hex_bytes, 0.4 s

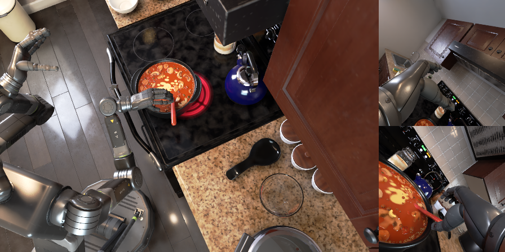R -159 1202 562, 71 71 -3, 67 -65 35, 74, tips 15 3 125, 21 91 125, 4 91 125, -13 91 122, -27 93 108. L -460 818 565, 96 2 28, 26 33 -91, 96, tips 15 12 123, 21 -106 124, 4 -106 125, -13 -107 122, -28 -104 102. Camera 1344, -4 93 36, 100 4 0

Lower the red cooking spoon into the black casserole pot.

5F27E966E7A6A18A6722F8008008008008008008008008008008008008008008008048047FA800800800000800800800800800800800800800800800800800800800
